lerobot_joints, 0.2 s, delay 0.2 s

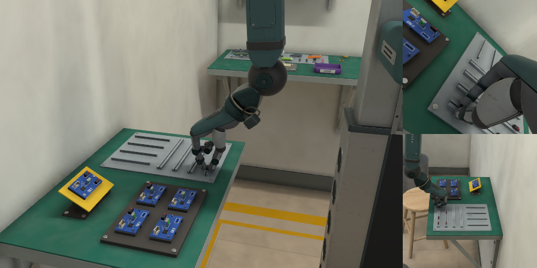R joints 95 58 128 -43 0, 40 -426 19, 0 -1 -100, -8 -100 1, 0, tips 15 37 125, 16 56 126, 6 44 72. Torso joints 755. Base. Camera 763 -259 427, -88 -22 -41, -24 97 0
{"j1.pos": 94.7, "j2.pos": 57.9, "j3.pos": 127.6, "j4.pos": -42.9, "j5.pos": 0.0, "grip.pos": 0, "thumb_x.pos": 15.1, "thumb_y.pos": 37.3, "thumb_z.pos": 124.7, "index_x.pos": 16.1, "index_y.pos": 55.5, "index_z.pos": 125.6, "middle_x.pos": 6.5, "middle_y.pos": 43.8, "middle_z.pos": 71.5, "t1.pos": 755.2, "forward.pos": 0.0, "left.pos": 0.0, "turn_left.pos": 0.0}

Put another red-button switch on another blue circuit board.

{"j1.pos": 94.7, "j2.pos": 56.9, "j3.pos": 128.1, "j4.pos": -42.5, "j5.pos": -0.1, "grip.pos": 0, "thumb_x.pos": 15.2, "thumb_y.pos": 39.8, "thumb_z.pos": 124.1, "index_x.pos": 16.1, "index_y.pos": 53.1, "index_z.pos": 125.2, "middle_x.pos": 6.4, "middle_y.pos": 43.7, "middle_z.pos": 71.8, "t1.pos": 755.2, "forward.pos": 0.1, "left.pos": 0.0, "turn_left.pos": 0.0}
